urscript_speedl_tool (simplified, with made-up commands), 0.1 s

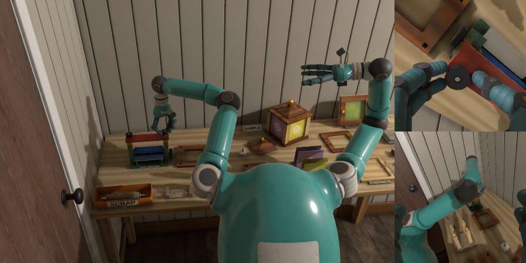R 359 584 1136, -96 19 21, 24 16 96, 126, tips 0 -75 146, 12 74 147, -12 74 147. L -172 935 1325, 0 100 1, -76 0 -65, 29, tips 0 23 145, 12 -23 146, -12 -24 147. Base. Camera 1878, -2 58 81, 100 3 0

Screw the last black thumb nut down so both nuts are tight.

right: speedl(in_tool([0.000, 0.000, 0.000, 0.00, 0.00, 0.00]), a=5)
right: rq_move(0)
right: set_thumb([0.000, 0.000, 0.000])
right: set_index([0.000, 0.000, 0.000])
right: set_middle([0.000, 0.000, 0.000])
left: speedl(in_tool([0.006, -0.005, 0.000, 0.03, 0.05, -2.12]), a=5)
left: rq_move(195)
left: set_thumb([0.000, 0.000, 0.000])
left: set_index([0.000, 0.000, 0.000])
left: set_middle([0.000, 0.000, 0.000])
set_base([0.000, 0.000, 0.00])
